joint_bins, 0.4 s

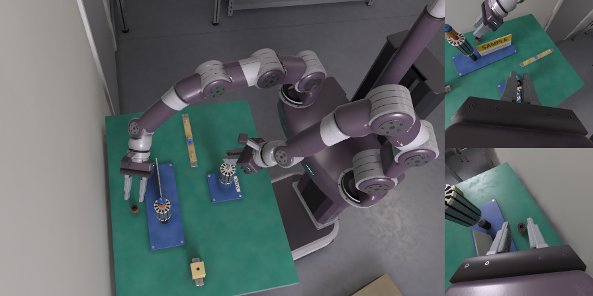R joints 5 70 8 55 69 47 65, 679 -94 75, 38 65 -66, 86 -51 1, 36. L joints -28 -10 42 119 129 20 33, 380 -46 218, 45 -54 -72, -77 -64 0, 14. Torso joints 683. Base. Camera 696 417 1225, -26 -43 -86, -91 40 8

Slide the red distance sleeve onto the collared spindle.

128 128 128 128 128 128 128 97 128 128 136 124 135 130 121 0 128 128 128 128
